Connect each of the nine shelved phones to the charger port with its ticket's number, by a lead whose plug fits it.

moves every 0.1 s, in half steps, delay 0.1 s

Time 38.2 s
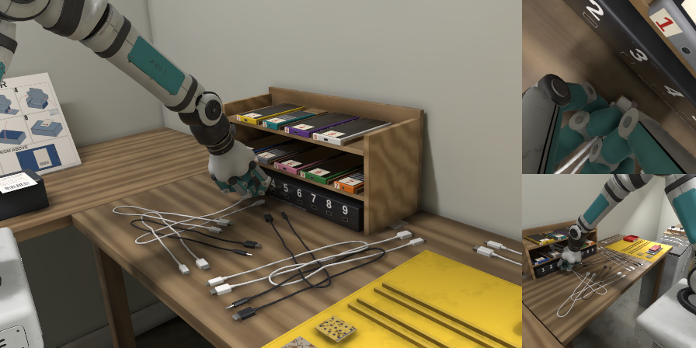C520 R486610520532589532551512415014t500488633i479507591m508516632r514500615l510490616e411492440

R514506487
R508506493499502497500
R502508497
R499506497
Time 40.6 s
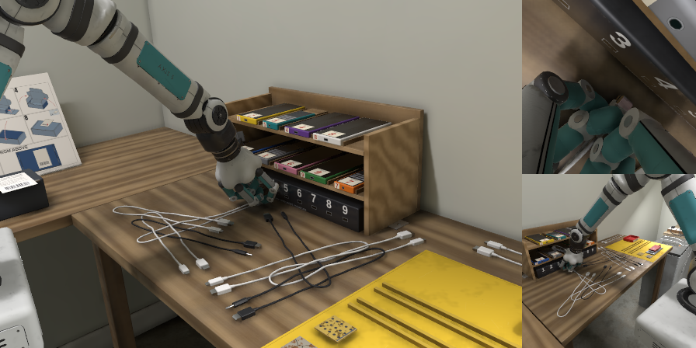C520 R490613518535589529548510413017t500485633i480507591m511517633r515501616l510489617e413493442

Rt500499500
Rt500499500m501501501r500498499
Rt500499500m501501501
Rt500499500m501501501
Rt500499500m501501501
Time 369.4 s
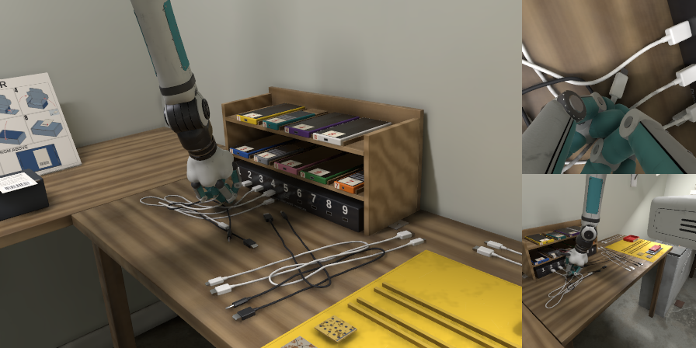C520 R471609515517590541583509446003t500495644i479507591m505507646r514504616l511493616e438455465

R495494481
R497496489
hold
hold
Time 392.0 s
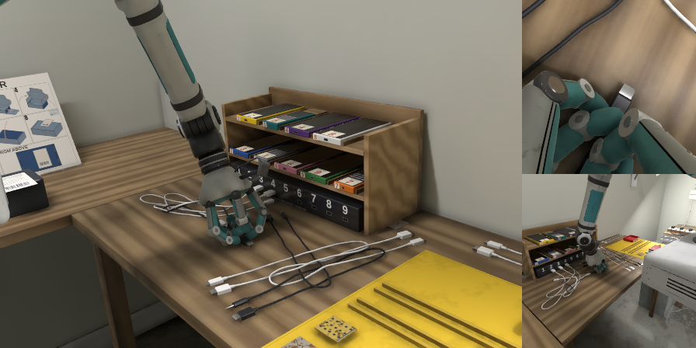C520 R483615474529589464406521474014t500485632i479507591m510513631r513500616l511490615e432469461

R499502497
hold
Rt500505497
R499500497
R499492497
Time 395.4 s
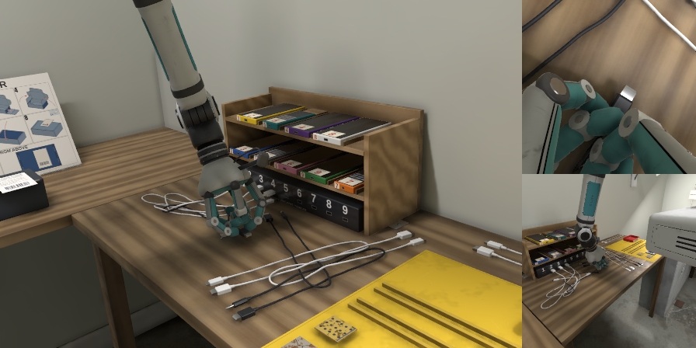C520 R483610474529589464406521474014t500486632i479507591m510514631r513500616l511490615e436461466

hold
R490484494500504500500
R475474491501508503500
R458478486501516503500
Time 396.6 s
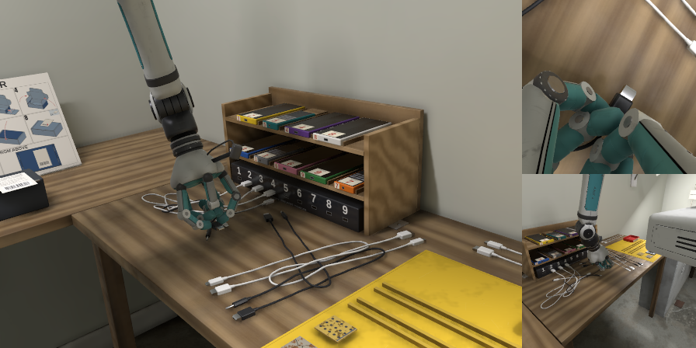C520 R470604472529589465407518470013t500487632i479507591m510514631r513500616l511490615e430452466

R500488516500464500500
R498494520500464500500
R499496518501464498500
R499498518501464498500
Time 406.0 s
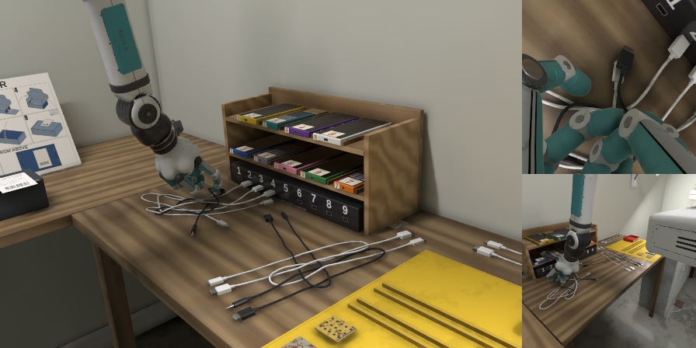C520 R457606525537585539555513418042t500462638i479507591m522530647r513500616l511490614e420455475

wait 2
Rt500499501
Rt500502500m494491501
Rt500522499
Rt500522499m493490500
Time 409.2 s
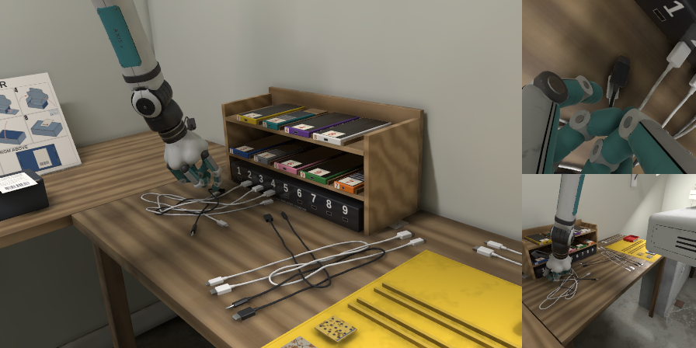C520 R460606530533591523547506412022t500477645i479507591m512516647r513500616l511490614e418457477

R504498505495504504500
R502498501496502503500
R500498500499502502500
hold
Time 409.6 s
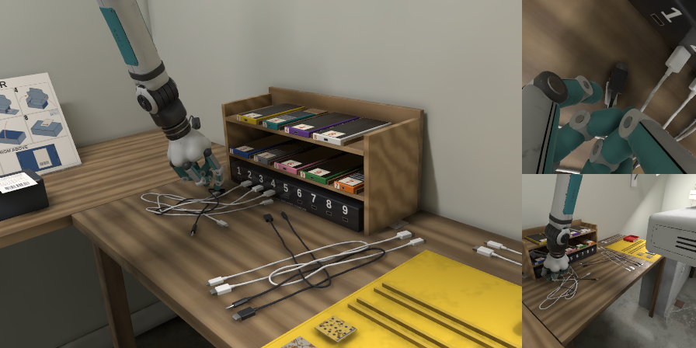C520 R461606532532593519544504410022t500477645i479507590m512516647r513500616l511490614e419458477

hold
hold
hold
R501500498499500502500t500502499r499495496l502504496
R501502498497500501500
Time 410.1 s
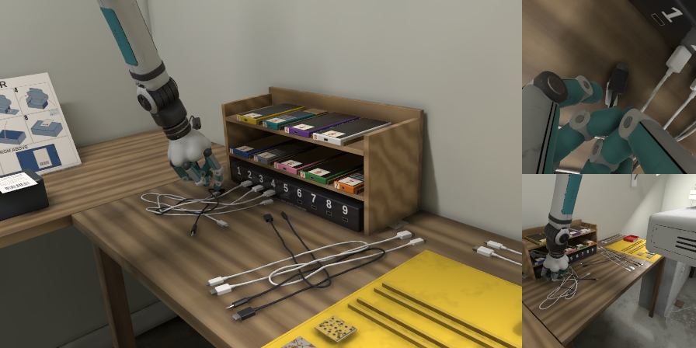C520 R461607532531593519543504410022t500477645i479507591m512516647r513500616l511490614e419458477

R503502499497502501500t500502499
R503502502496502503500t500501499r499496496l502504496
R503502502495500504500t500501499
R503504502495500504500t500501499
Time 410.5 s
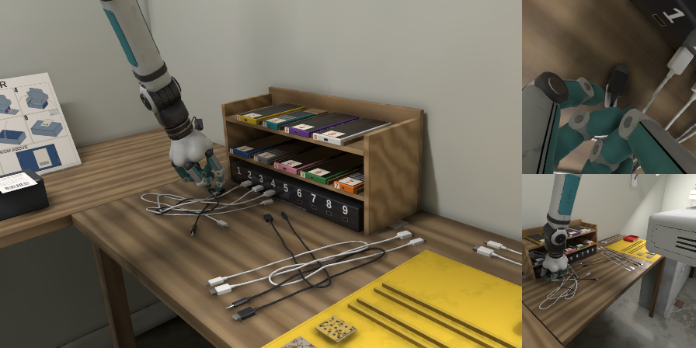C520 R462608533530594516542502409020t500479644i479507591m512516647r513501616l511489615e419460478

R503504502498502503500t500501499
R502504501498502503500t500501499
R502502501496500503500
R503500499496500503500
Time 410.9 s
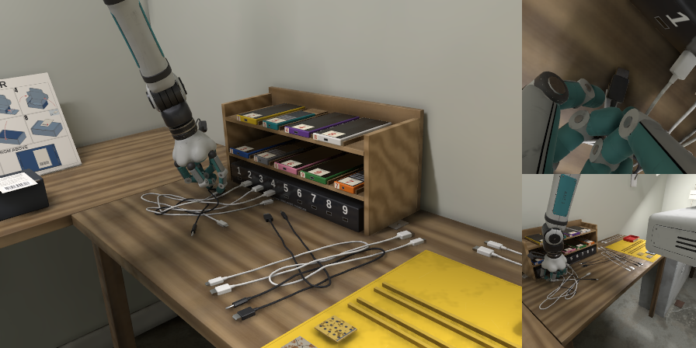C520 R462609533527595514542501409019t500480643i479507591m512516647r513501616l511489615e420462478

hold
R499498497
hold
hold
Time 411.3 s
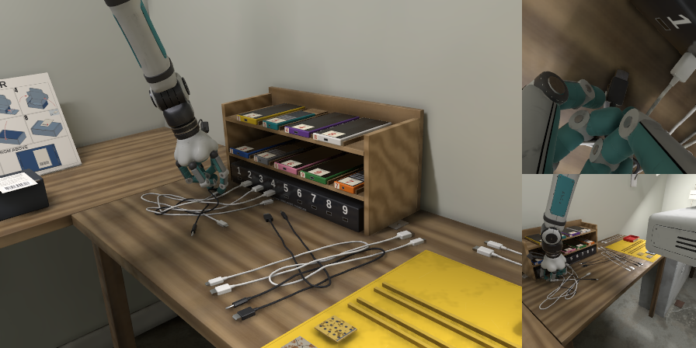C520 R463609534526596512542500409019t500481643i479507591m512516647r513501616l511489615e420462479

Rt500502502m498498500
hold
hold
Rt500502501m499498500
Rt500502501m499498500
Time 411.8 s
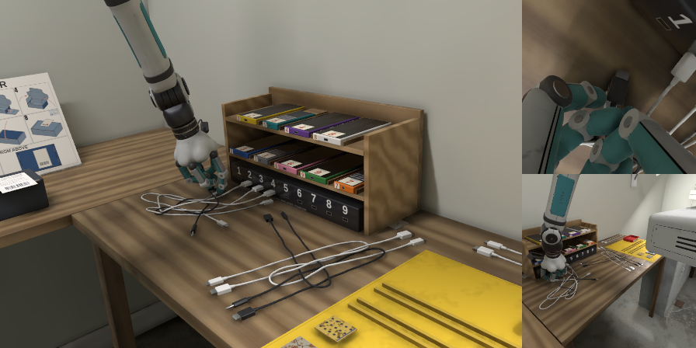C520 R463609534526596512542500409016t500482645i479507591m511515647r513501616l511489615e420462479

Rt500502501m499498500
Rt500502501m498498500
Rt500502501
Rt500503501m498498500
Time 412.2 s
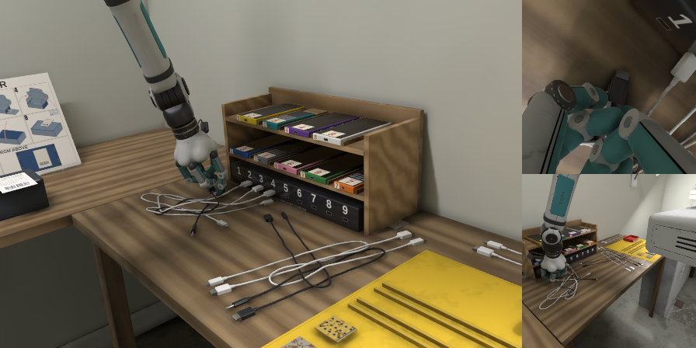C520 R463609534526596512542500409014t500485646i479507591m509513647r513501616l511489615e420462479

Rt500504500
Rt500505498m499498500
Rt500507497m499498500
Rt500507496m498497499
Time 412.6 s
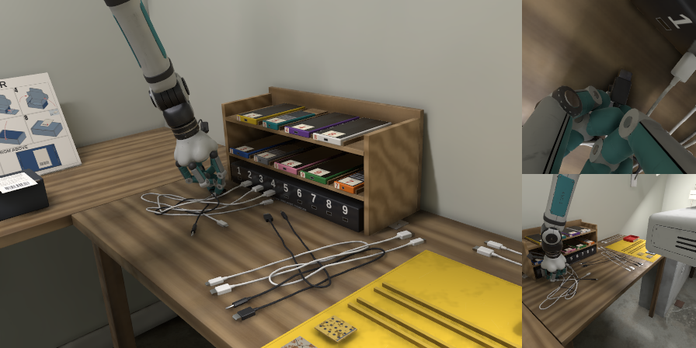C520 R463609534526596512542500409009t500489646i479507591m508511647r513501616l511489615e420462479

Rt500507497m498497499
Rt500508496
R499496497
Rt500508496m498497499l502504496
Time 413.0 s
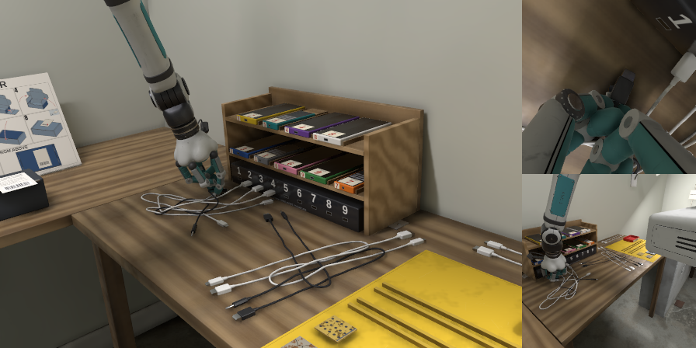C520 R463609534526596512542500409005t500493644i479507591m507510647r513501616l511490615e420462479

R499494497
hold
Rl502504496
Rr499495496
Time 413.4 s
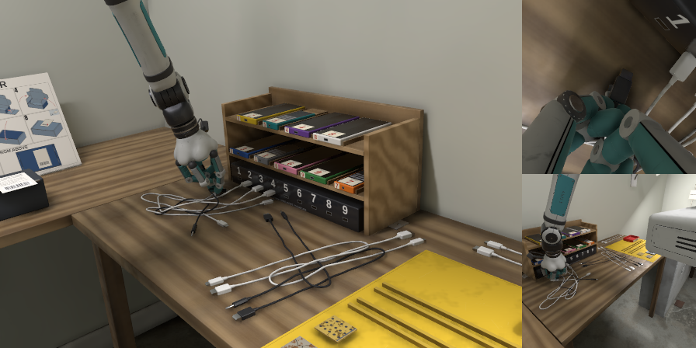C520 R463609534526596512542500409005t500494645i479507591m506510648r513502616l511491615e420462478

hold
hold
R500498500504502497500
R502498501506502497500
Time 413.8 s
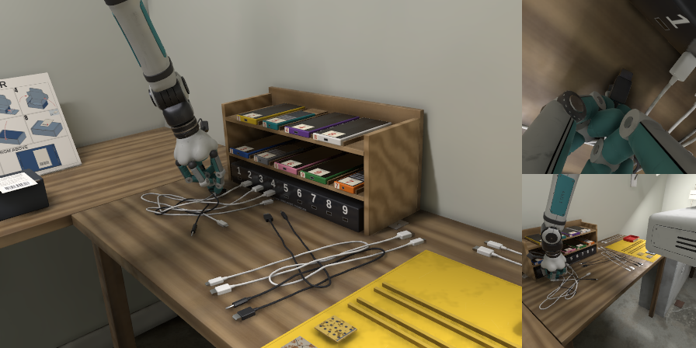C520 R463609534527596512541500409005t500494645i479507591m506510648r513502616l511491615e420462478

R505496503510502494500
R504496505513504493500
R503498504513504493500
R503500504511504492500
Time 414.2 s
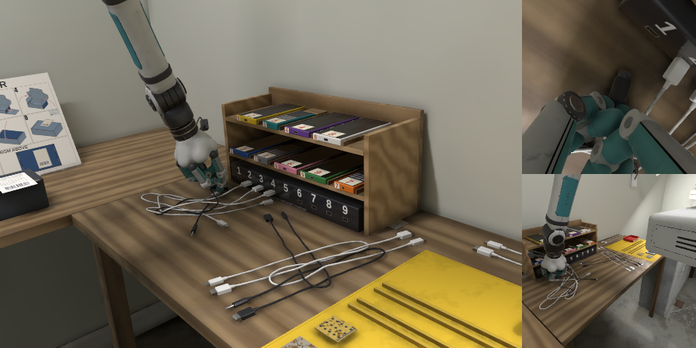C520 R464609535531593519539506408005t500494645i479507591m506510648r513502616l511491615e420461478

R503500504511504492500
R501498503514504492500
R503498504514504492500
R503498506514506492500
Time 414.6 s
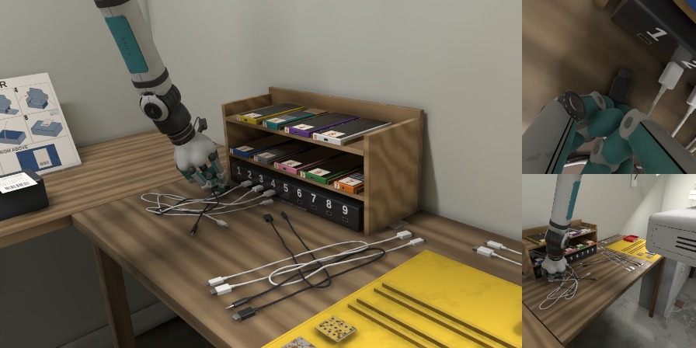C520 R465609537537589527537512408005t500494645i479507591m506510648r513502616l511491615e419462479

R503500506514506492500
R503498506514504492500
R503498506514504492500
R503498506513506489500
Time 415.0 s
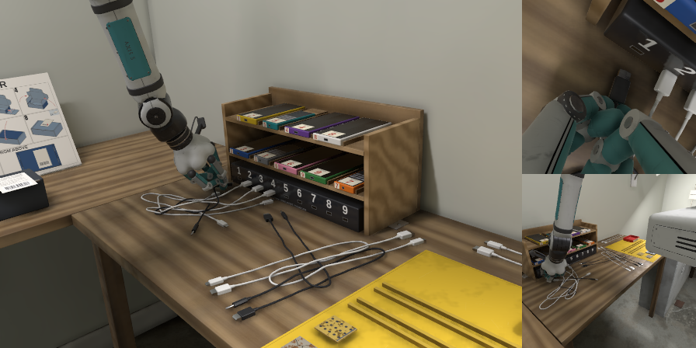C520 R466609539543584533535519408005t500494645i479507591m506510648r513502616l511491615e419463480

R503500504513506489500
R502498505514506492500
R502498505511506492500
R503498504508504493500
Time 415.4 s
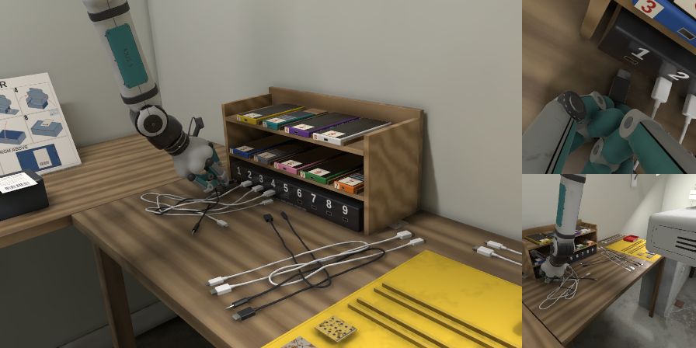C520 R467609541550577539532525409005t500494645i479507591m506510648r513502616l511491615e418465481

R502498501507502495500
hold
hold
hold
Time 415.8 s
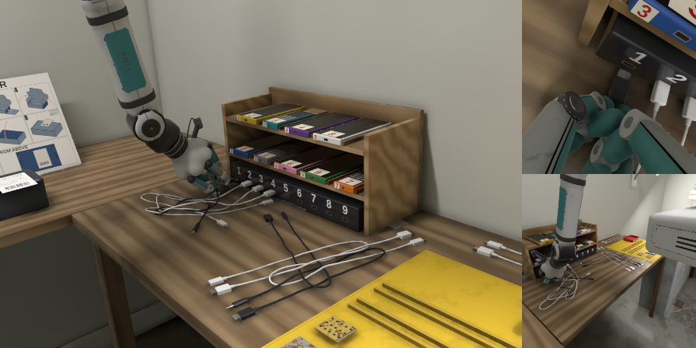C520 R467609541553574541532528409005t500494645i479507591m506510648r513502616l511491615e417467482

R501498498502500501500
R503496499
R505496498503500504500
R504496500504502505500
R504496500
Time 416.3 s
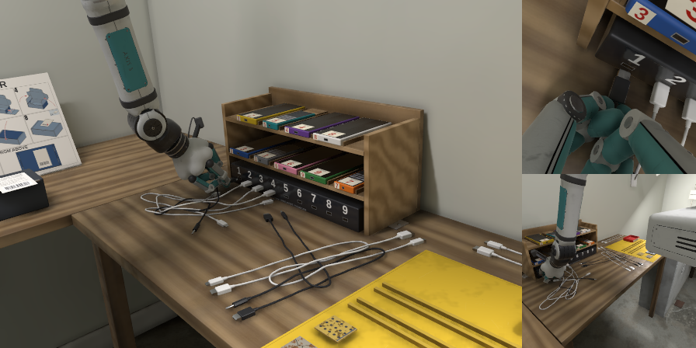C520 R468609542552575542531529410005t500494645i479507591m506510648r513502616l511491615e418467482

R503496499503500502500
R503496499
hold
R502498501
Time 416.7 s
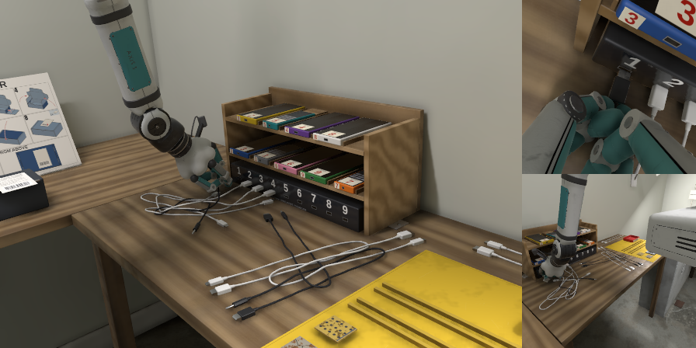C520 R468608542551574543530532410005t500494645i479507591m506510648r513502616l511491615e419467481

R502498501
R503498499
R504498500
R503500502
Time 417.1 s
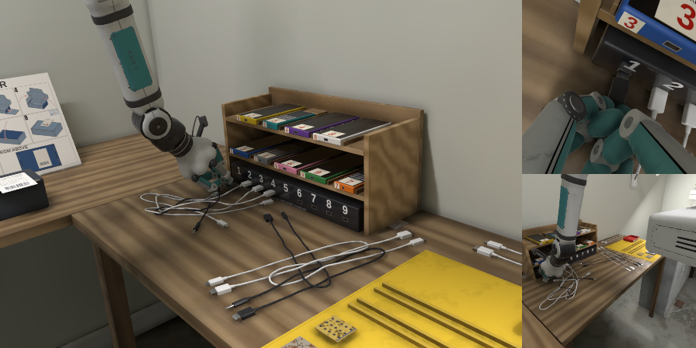C520 R469608543551575543530532410005t500494644i479507591m506510648r513502616l511491615e419467481

R503500502499500497500t500503498r499495496
R504500505496500495500
R504500505496500495500t500504497
R504498505496500495500t500505497
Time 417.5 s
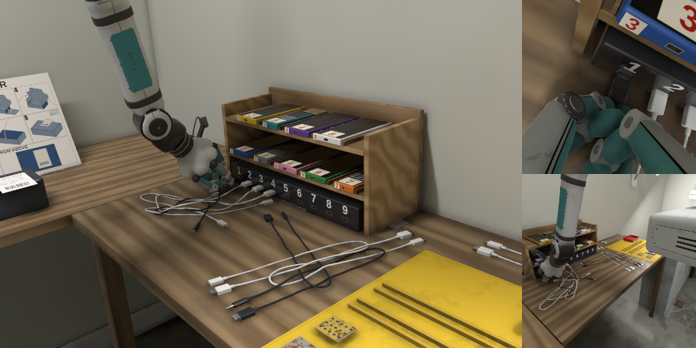C520 R469609543552575542530530410004t500494644i479507591m506510648r513502616l511491615e419468482

R506496506496500495500t500506496
R507494504496500495500t500508495
R508496502
R506498501
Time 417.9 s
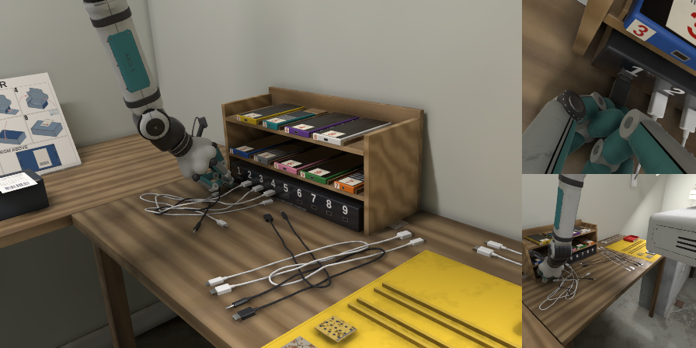C520 R470609544554575539531525408004t500496643i479507590m505511648r513502616l511491615e418469482

hold
hold
hold
hold
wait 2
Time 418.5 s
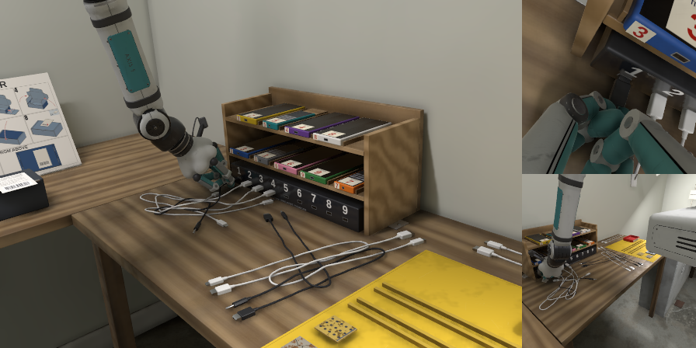C520 R470609544554575539531525408004t500496642i479507590m505512648r513502617l511491615e418469482

hold
hold
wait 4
R505496503499500497500t500501498r499493493l503506494
R504496505497500496500t500500499r499493494
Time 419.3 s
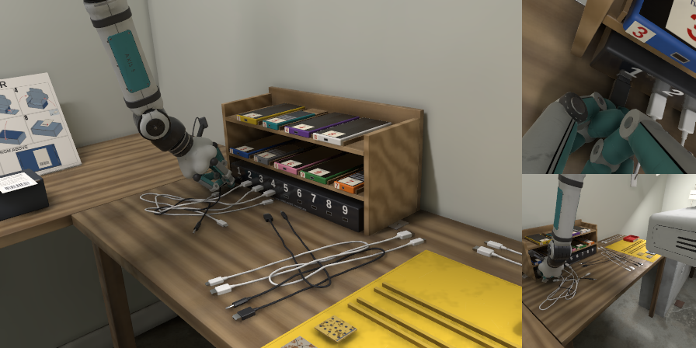C520 R470609544554575539532525408004t500496642i479507590m505512648r513502616l511491615e418469483

R506498506497500496500
R507500504t500503498
R509500505t500506496
R509500505t500508495
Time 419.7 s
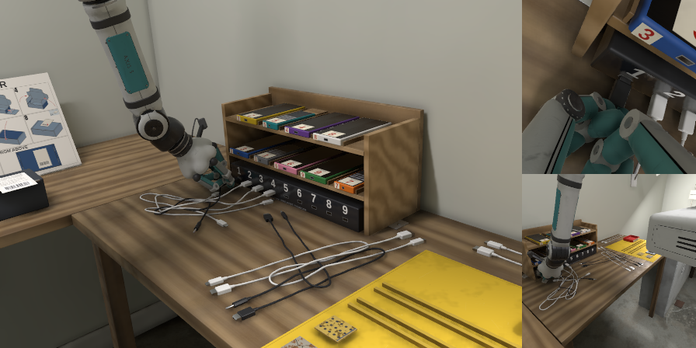C520 R470610544555575537532523408003t500496641i479507590m504512648r513502616l511491615e418470483

R508498507
R510498508
R510496508
R510494508
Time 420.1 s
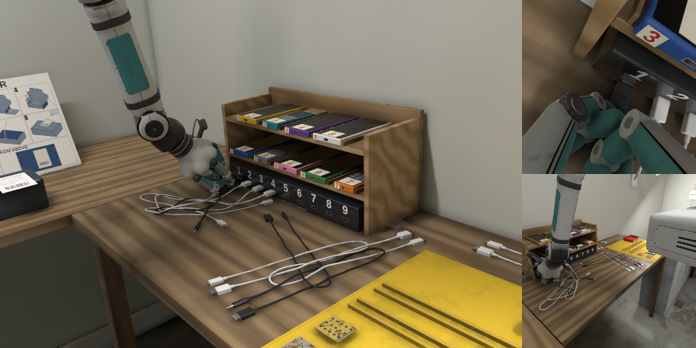C520 R470610545555575537532523408003t500498640i479507590m503514648r512502616l511491615e417470483

R510494506
R511494504t500501498l503506494
Rt500500499
Rt500500499
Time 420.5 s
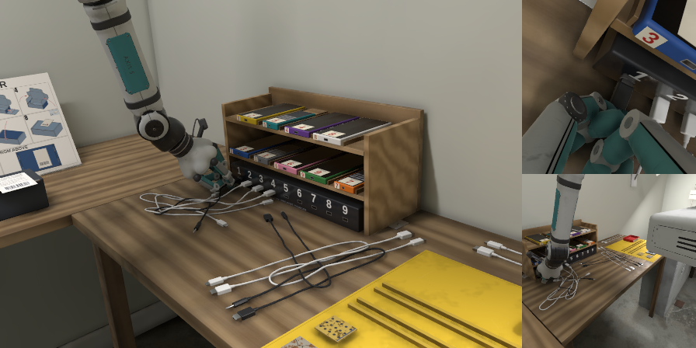C520 R470610545555575537532522408004t500497640i479507590m503513648r512502616l511491615e417470483

Rt500502498
Rt500504497
R510494506t500506496
R510492506
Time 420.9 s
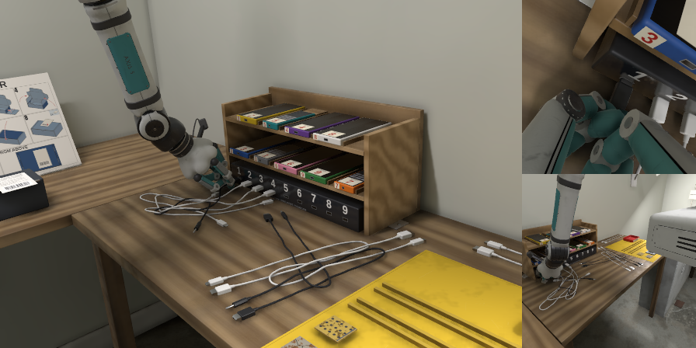C520 R470610545555575537532522408003t500497639i479507590m503513648r512502616l511491615e418470483

R512490507
R514490508
hold
R517494507
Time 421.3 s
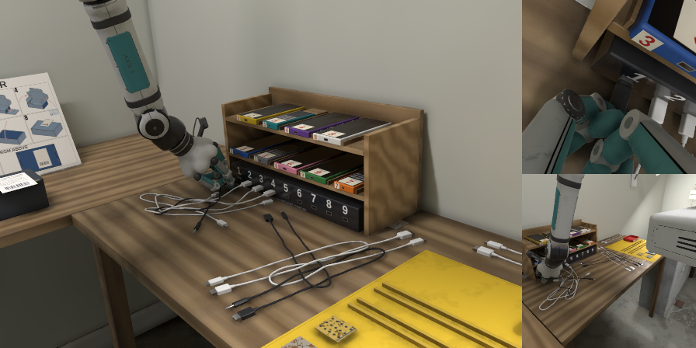C520 R471609545555575537532523408003t500498639i479507590m502514648r512502616l511491615e418470483

R514498508
hold
R511496509
R513496510
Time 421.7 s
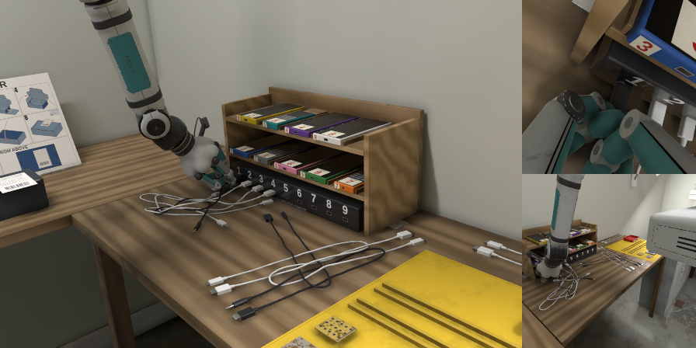C520 R471609545555575537532523408003t500498638i479507590m502514648r512502616l511491615e418470483

R513494510
R514494508
hold
hold
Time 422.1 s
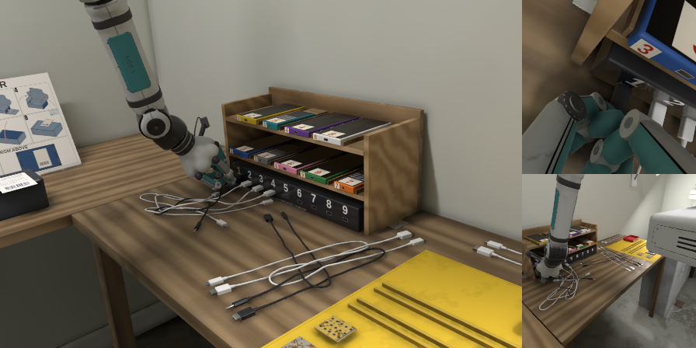C520 R471609546555575537532522408003t500498638i479508590m501515648r512502616l511491615e418470483

R510496503t500503498m502494499r499495496l502504496
R503496499
R498498495
R495498493
R494498494m502495499
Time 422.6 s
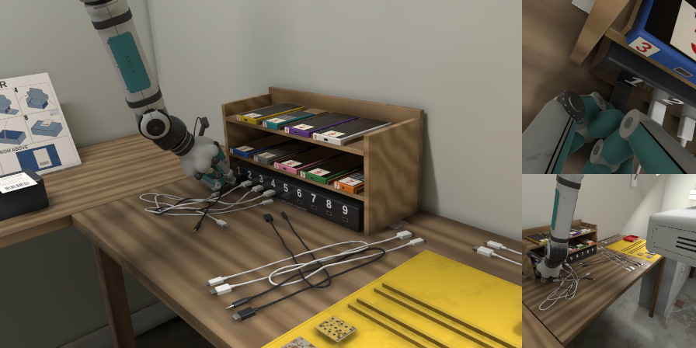C520 R471609545555574538532523408004t500498639i479507590m502514648r512503616l511491615e418470483

hold
hold
hold
Rm500496499
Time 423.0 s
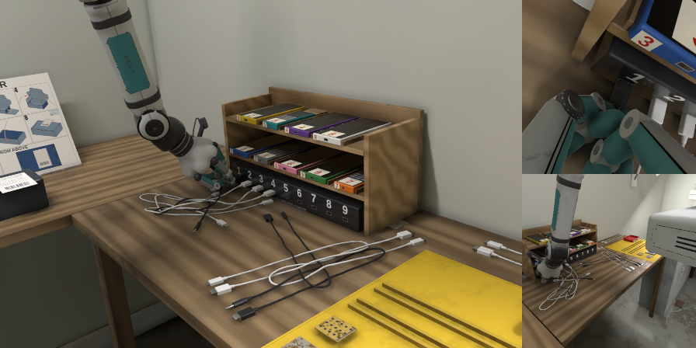C520 R470609545556574538532523408003t500497639i479508590m504513648r512503616l511491615e417470483

Rm501495499
Rt500497500m501502500
Rt500496501m503501500
Rt500496501m505500500
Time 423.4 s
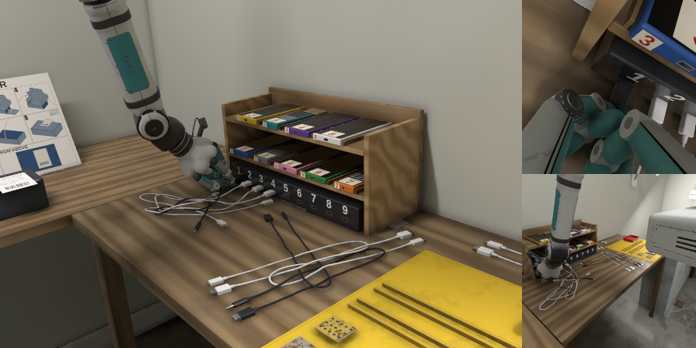C520 R470609545555574538532523408004t500496639i479507590m505512648r512502616l511491615e417470483

Rt500496501
Rt500496501m505500500
Rt500496501
Rt500496501m504500500
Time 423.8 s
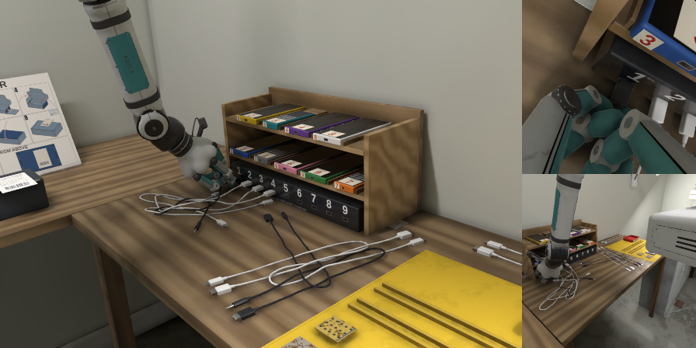C520 R470609545555574538532523408008t500491640i479507590m507513648r512502616l510491615e417470483

Rt500496501m504500500
Rt500496501m503501500
Rt500496501
Rt500496501m502502500
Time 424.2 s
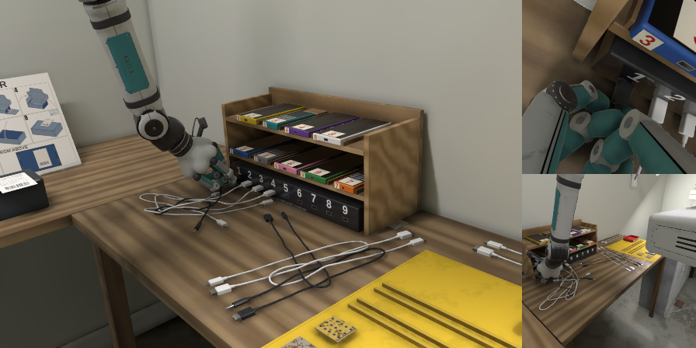C520 R470609545555574538532523408013t500486642i479507590m509514648r512502616l510491615e417470483

Rt500496501
Rt500496501m501502500
R497492494494498503500t500486501m505510500r497485485l506514484
R492480489486494508500t500487500m506510500
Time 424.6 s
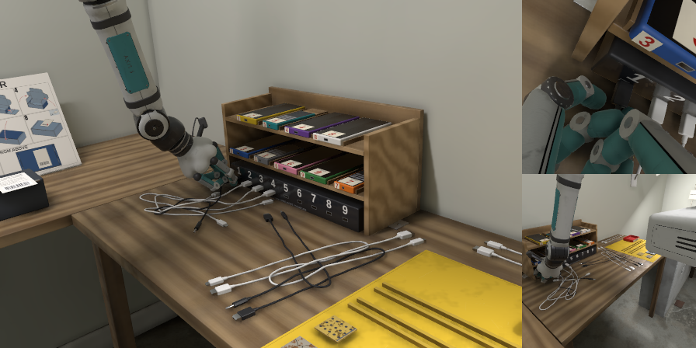C520 R470609545556574538532523408018t500481643i479507590m510516647r512502616l510491615e417470483

R489470487482492513500t500492499m504505500r497485484
R487470486479490513500t500500497m502500500
R487476490483492509500t500504496
R494488494493496505500m500498500
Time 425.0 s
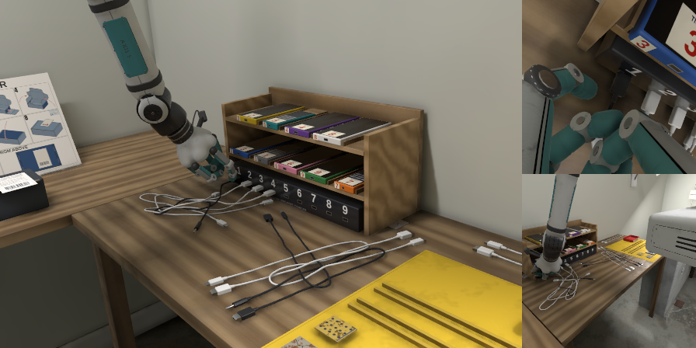C520 R468605543547583530536513408030t500470642i479507590m515524647r512502616l510491614e417463480

Rt500502498m500499499
hold
hold
hold
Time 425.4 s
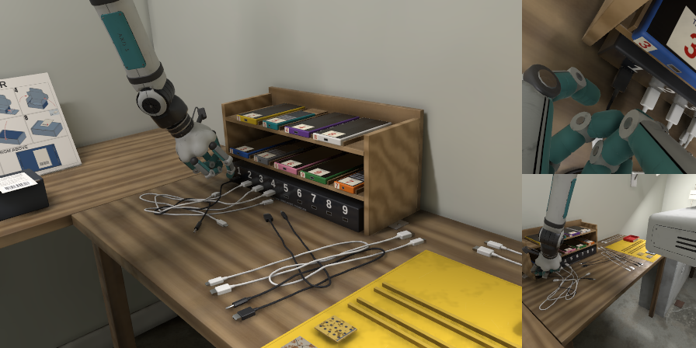C520 R467603542545585528537511408027t500474639i479507590m515522646r512502616l510491614e417461480

Rt500492501
Rt500490501
Rt500492501
hold
hold
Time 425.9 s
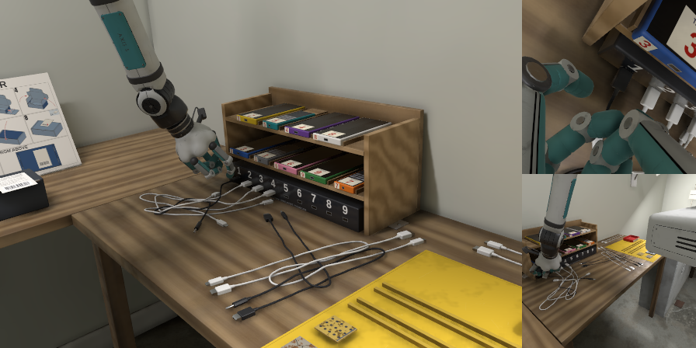C520 R467603542545585528537511408034t500463641i479507590m515522646r512502616l510491614e417461480

hold
Rt500499501
hold
Rt500499501
Rt500499501
Rt500499501
Rt500498501
R496496495499500502500t500498501
R484486484494500506500t500498502
R471474475491502511500t500498502
R466468470489502515500t500498502
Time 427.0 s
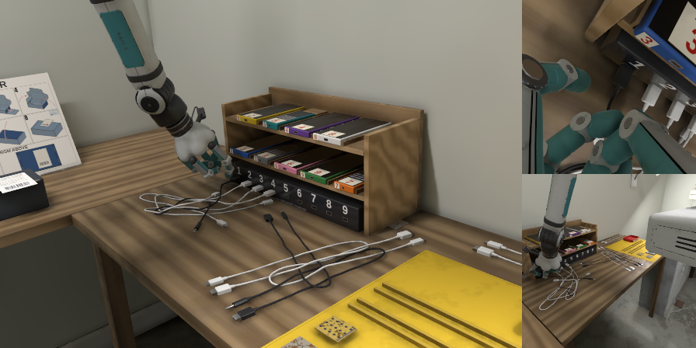C520 R466602541543586527537510408036t500461643i479507590m515522646r512502616l510491614e416459479

R468474471489500512500t500497502
R484486475491496504500
R503496479494490494500t500498501
R513502477493482487500
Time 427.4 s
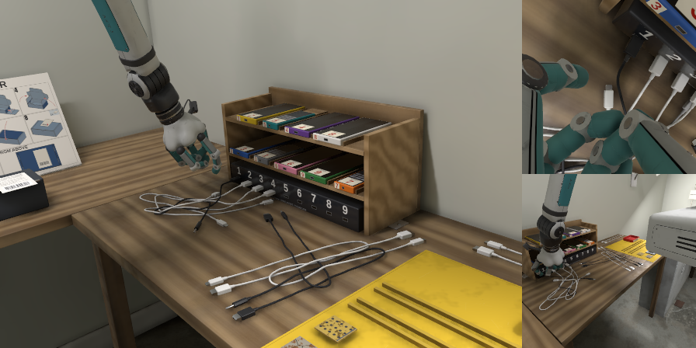C520 R460597536537591520537506407038t500458645i479507590m515522646r512502616l510491614e414452476

R515502474491478483500
R519502470493478484500
R521504466494478485500
R524504465496478486500
